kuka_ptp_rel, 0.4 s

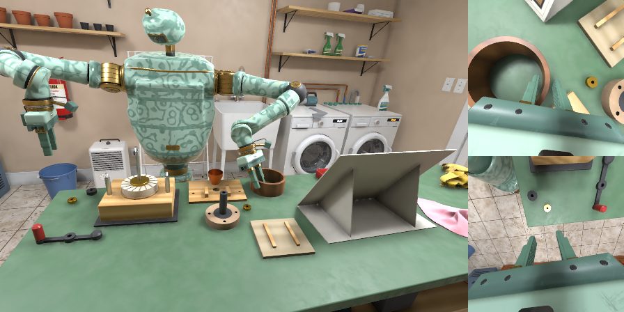R joints 126 68 -118 115 -113 102 -89, 426 -344 194, 0 0 -100, 98 20 0, 40. L joints 100 61 -125 129 69 -94 -28, 424 336 47, 38 33 -87, 66 -75 0, 28. Torso joints 314. Base. Camera 1195 81 493, -90 18 -39, 17 98 6

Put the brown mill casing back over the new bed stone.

L: PTP_REL {A1 0.08, A2 -0.04, A3 0.04, A4 -0.06, A5 0.17, A6 -0.03, A7 -0.09}
L: GRIP(4.0)
